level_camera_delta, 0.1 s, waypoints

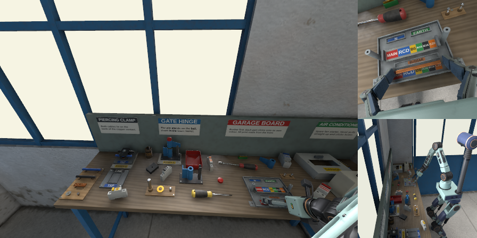R 473 628 360, 3 79 61, 100 0 -4, 130. Base. Camera 1505, 0 46 89, 100 0 0

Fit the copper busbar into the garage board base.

R500499500500499500486 B500500500
